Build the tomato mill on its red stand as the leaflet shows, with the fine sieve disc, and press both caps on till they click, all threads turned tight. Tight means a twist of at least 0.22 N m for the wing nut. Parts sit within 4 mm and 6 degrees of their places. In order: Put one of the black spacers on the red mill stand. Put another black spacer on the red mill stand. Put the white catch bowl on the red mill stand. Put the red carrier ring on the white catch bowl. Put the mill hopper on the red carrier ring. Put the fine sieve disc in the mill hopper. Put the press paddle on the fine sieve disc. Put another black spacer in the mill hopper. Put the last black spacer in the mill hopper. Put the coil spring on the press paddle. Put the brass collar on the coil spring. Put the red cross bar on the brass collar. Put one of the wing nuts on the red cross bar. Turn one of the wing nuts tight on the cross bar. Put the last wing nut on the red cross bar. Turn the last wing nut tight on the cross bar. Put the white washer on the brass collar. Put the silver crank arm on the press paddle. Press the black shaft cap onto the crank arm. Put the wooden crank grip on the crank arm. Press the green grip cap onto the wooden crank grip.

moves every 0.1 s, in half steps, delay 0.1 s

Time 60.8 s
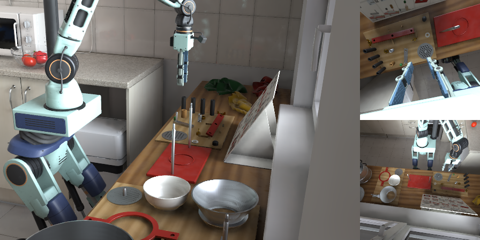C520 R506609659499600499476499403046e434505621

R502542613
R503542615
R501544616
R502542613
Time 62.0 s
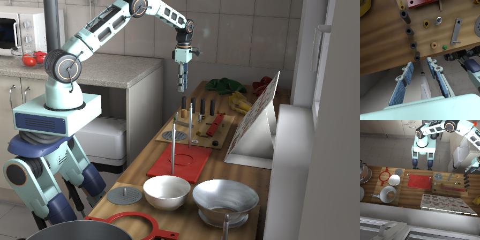C520 R508635726500600499475499403046e457536660

R502508503
hold
hold
hold
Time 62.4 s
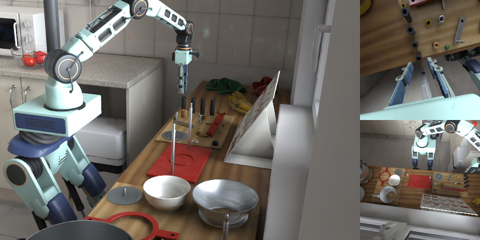C520 R508637727500600500475500403046e458538661

R500500500
hold
R498500501
hold
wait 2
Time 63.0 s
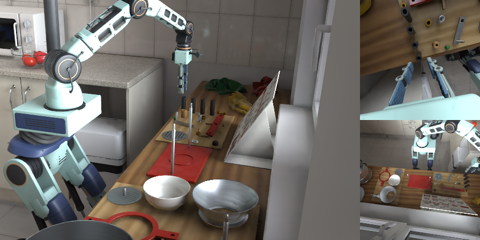C520 R508637727500600500475500403046e457538661

E509500
E532500
E560500
E578500
E576500
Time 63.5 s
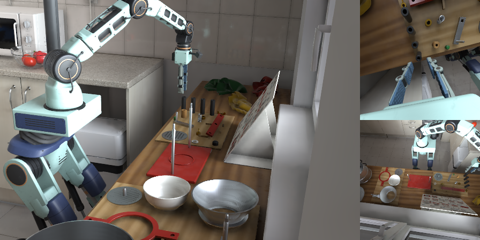C520 R508637727500600500475500403046e457538661

E553500
hold
hold
hold
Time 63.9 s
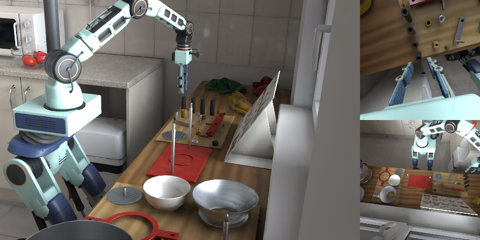C520 R508637727500600500475500403046e457538661

hold
hold
hold
R508520500500500502491
R516538498
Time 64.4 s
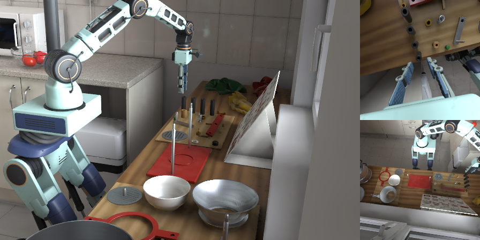C520 R508637727500600500475500403046e457538661

R512542499
R502534501
R498528500
R500524500
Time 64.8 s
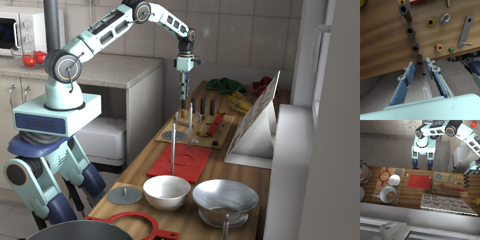C520 R510646727499600500475500403037e460542662

R502514500
R500506500
hold
hold
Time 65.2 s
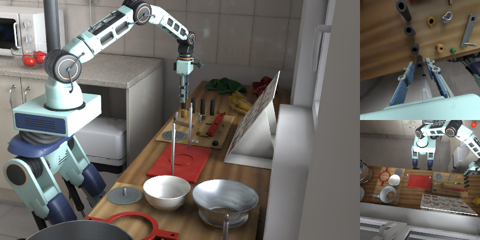C520 R510649727499600500475500403037e461544663

hold
R502500500500500500478
hold
R500500500
hold
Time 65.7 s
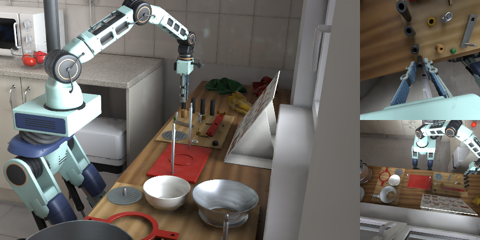C520 R510648727500600500475500403022e461544663

hold
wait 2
R500500500500500500490
hold
hold
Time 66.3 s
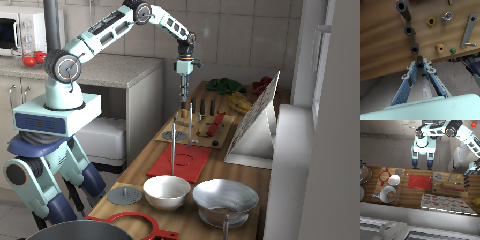C520 R510648727500600500475500403021e461544663

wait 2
R500474500
R500448494
R504434466
R504440433
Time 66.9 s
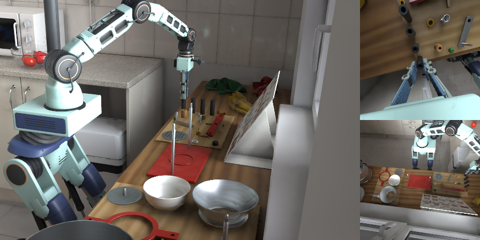C520 R510643726500600500475500403021e460541662

R507444405
R508448391
R508452386e482444422
R510452384
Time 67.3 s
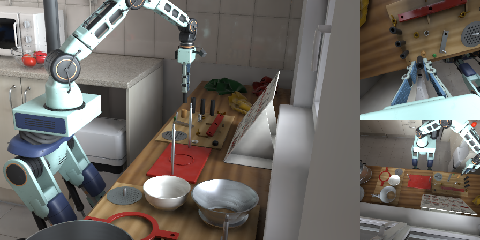C520 R511630707500600501475501403021e456527648

R510452384
R508452386
R508452385498498500500
R510454384
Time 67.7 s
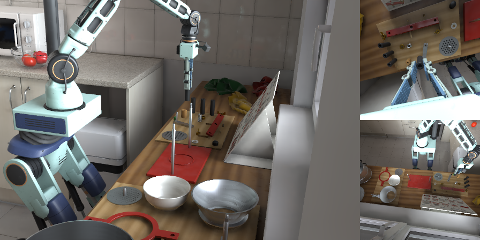C520 R513620682500600501475501403021e449516632

R510452384
R509454388
R508452386
R510452384
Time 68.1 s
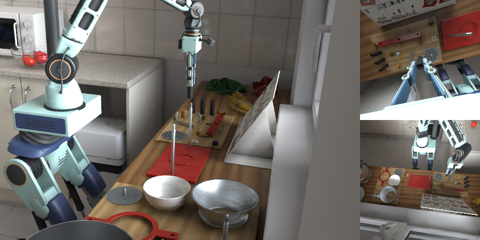C520 R515609657500600501476501403021e441509621

R510454386
R508454386
R507458397
R507464412
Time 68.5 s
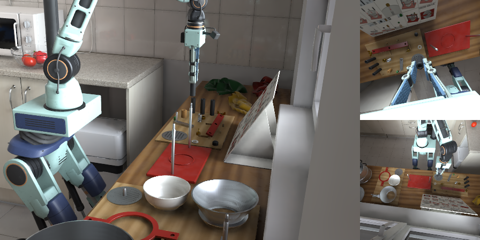C520 R517599632500600501476501403021e434506614

R505482439
R503498464
R502504483
hold
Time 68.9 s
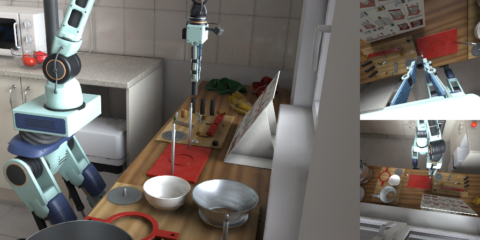C520 R518594618500600501476501403021e433505611

hold
hold
hold
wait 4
R490518501498500500500
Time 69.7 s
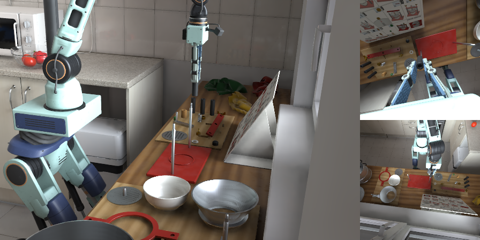C520 R518595617500600501476501403021e433505611

R482534501
R486532501498500500500
R494522501
R500520500
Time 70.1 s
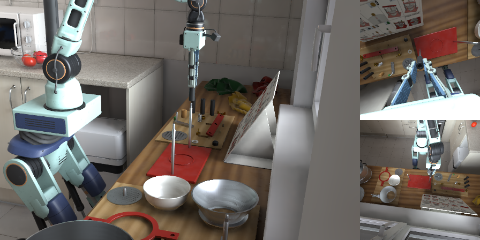C520 R515600617499600500476499403021e432505611

R500522500
R500532500
R500548500
R502564500
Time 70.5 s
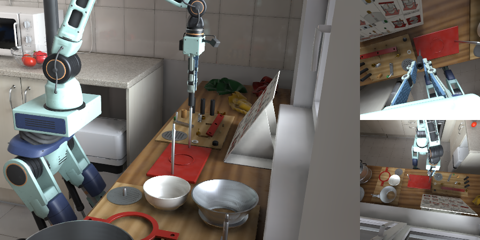C520 R515606617499600499476499403021e434506611

R500574500
R500578500
R500578500
R500576500
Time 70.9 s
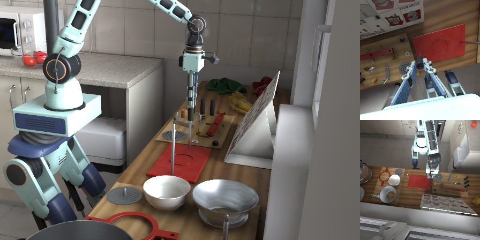C520 R515621617499600499476499403021e440508610

R500576500
R500572500
R500566502
R500546502
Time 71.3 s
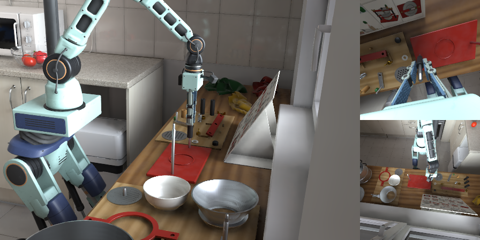C520 R515638617498600499476499403021e448513610

R500530500
R500520500
R500518500
R500510500
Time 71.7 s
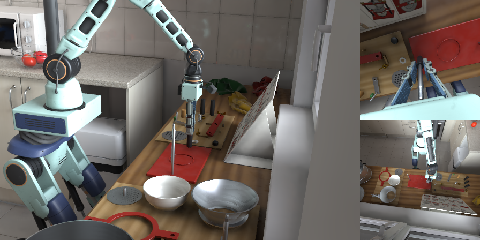C520 R515646617499600499476499403021e453516610

hold
hold
R500500500
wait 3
R500500500500500500516
R500502500
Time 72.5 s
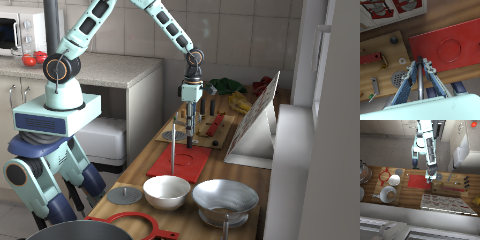C520 R515647617499600499476499403021e453516610

hold
R498502500
hold
hold
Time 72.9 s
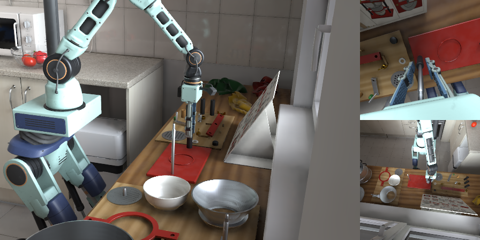C520 R515647617499600499476499403037e453516610

R502490500
R502464500
R500436502
R500408502
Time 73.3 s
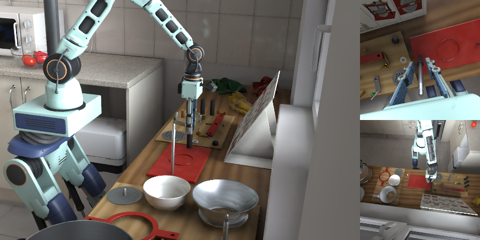C520 R515642617499600499476499403037e451515610

R500394502
R500392502
R501402506
R501424520
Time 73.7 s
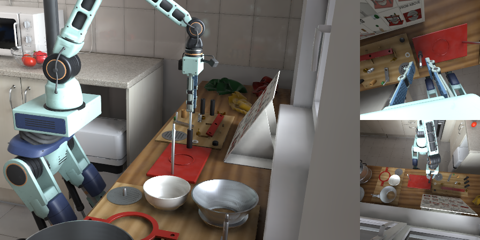C520 R515619618500600499476499403037e440508611

R503448545
R504474581
R506498606
R505518616
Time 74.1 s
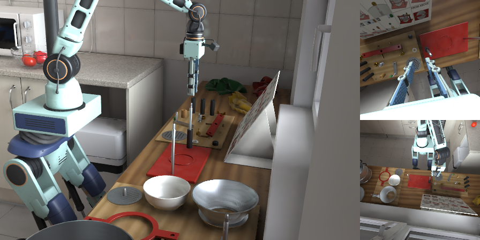C520 R516610631499600499476499403037e437507614

R504530614
R505534610502500500500
R506534612
R505534616
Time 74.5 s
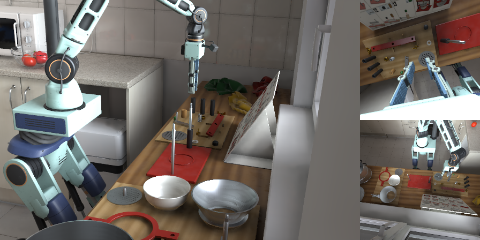C520 R517616656499600499476499403037e444511621

R506534612
R505534610
R505532610
R504532613
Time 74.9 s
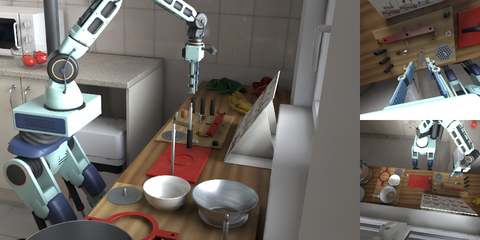C520 R519623681499600499476499403037e453518633

R504534613
R504534613504502499500
R504532606
R506530596
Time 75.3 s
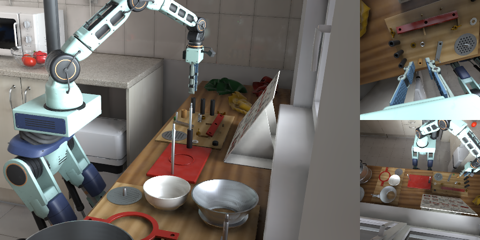C520 R520631705499600499475499403037e459530647

R505526575
R503522543
R501518518
R501512506
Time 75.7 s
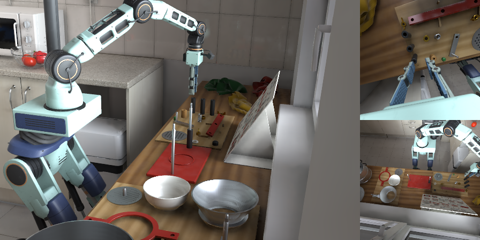C520 R520636719499600500475499403037e462541658

R500506502
R500502500
hold
hold
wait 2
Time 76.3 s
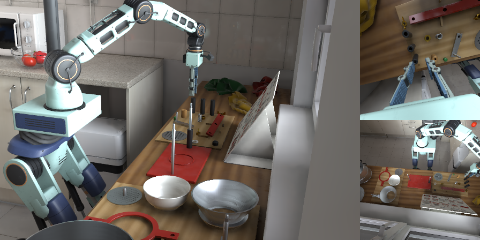C520 R520638719499600500475500403037e463542659

R502500500
hold
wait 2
R504506516500500498500
R507514529
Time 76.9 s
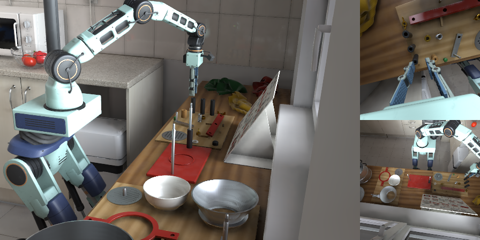C520 R520638719499600500475500403037e463542659

R506524525
R502528510
R500530500
R500528500
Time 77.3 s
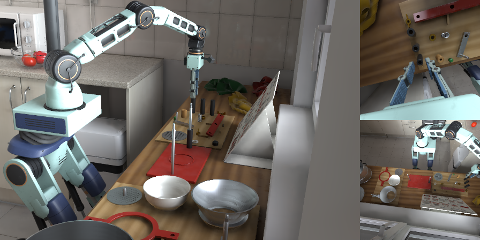C520 R522642724500600500475500403037e464548662

R500524500
R500518500
R500512500
R500506500
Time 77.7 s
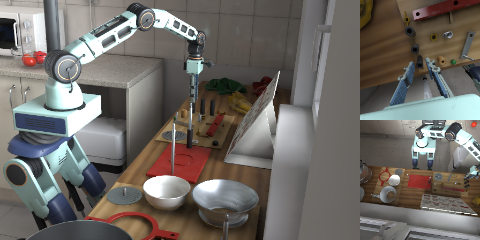C520 R522647724500600500475500403037e465549663

R500502500
hold
hold
R500500500500498500478
hold
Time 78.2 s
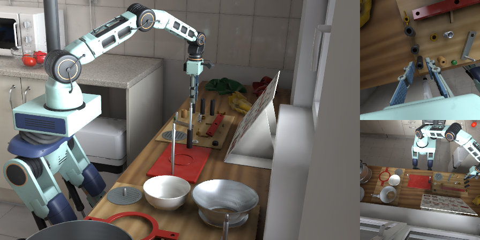C520 R522648724500600500475500403037e465550663

hold
hold
hold
hold
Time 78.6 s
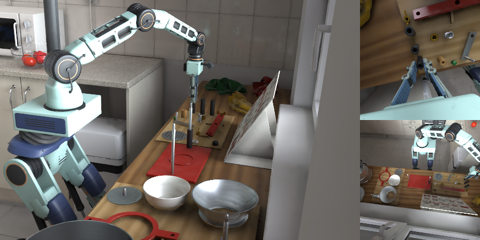C520 R522648724500600500476500403021e465550663

hold
R500500500500500500490
hold
hold
hold
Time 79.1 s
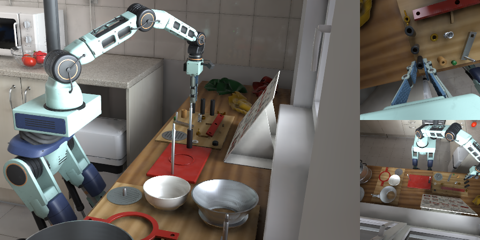C520 R522648724500600500476500403021e465550663

hold
R500474500
R500448494
R496434466
R492436434
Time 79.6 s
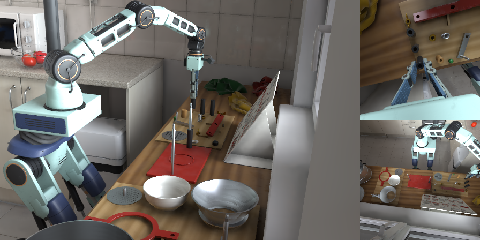C520 R521641722500600500476500403021e464547662

R492440409e482422430
R488446394e478424423
R487448390
R486448388
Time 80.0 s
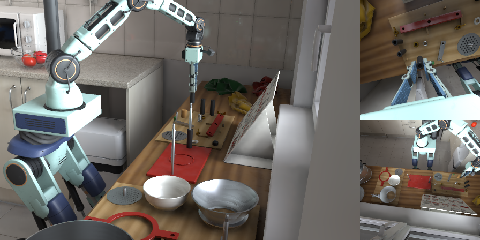C520 R519628702501600501476501403021e459530648

R488448387
R488448387
R488448387
R487450390
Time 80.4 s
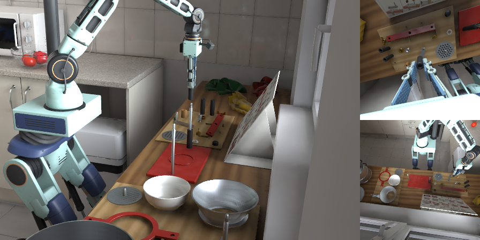C520 R516617677501600501476501403021e449516632

R488450387
R488448387
R488448387498502500500
R488450387
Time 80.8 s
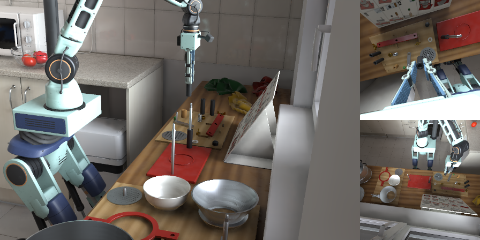C520 R513605652501600501476501403021e438507621

R488452386
R487458384
R487468382
R487478382
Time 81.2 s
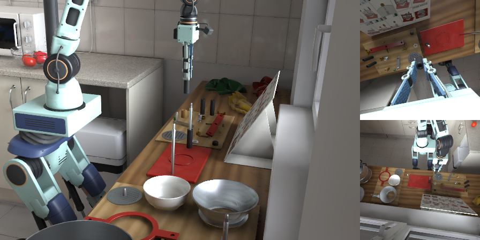C520 R510595627501600501475501403021e427503615

R488488377
R487494375
R486498378
R486498378
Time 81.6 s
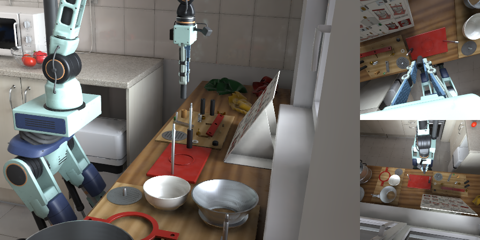C520 R507593600500600501475501403021e422502610

R488498377
R488498379
R487498390
R489500406
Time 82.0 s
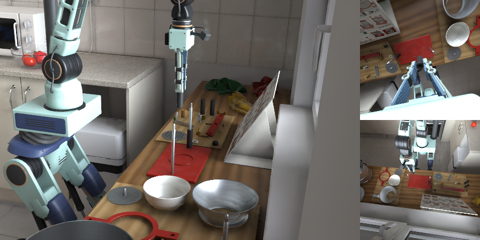C520 R504592573500600502475502403021e424503605

R492508436
R497514464
R499510486
hold
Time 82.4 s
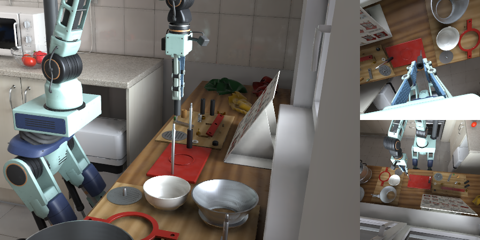C520 R503594561500600501475501403021e427504600

hold
hold
hold
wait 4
R493518504499500502500
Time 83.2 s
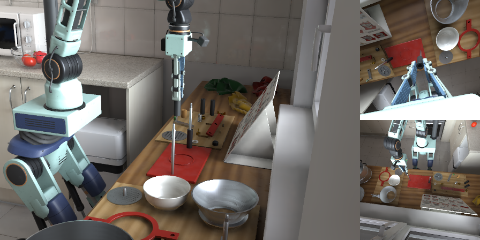C520 R503594561500600501475501403021e427504600

R487534505
R491534504498500500500
R496524501
R498520500
